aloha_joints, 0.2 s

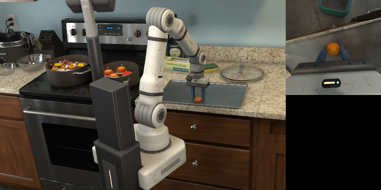R joints -5 12 128 0 40 -9, 445 34 18, -1 0 -100, -25 97 0, 42. Torso joints 461. Base. Camera -996 -1084 923, 62 66 -43, 69 -71 -10
[-0.088, 0.211, 2.231, -0.001, 0.707, -0.162, 0.38, 0.461, 0.000, 0.000, 0.000]

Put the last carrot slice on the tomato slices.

[-0.094, 0.153, 2.198, 0.000, 0.798, -0.156, 0.37, 0.461, 0.000, 0.000, 0.000]
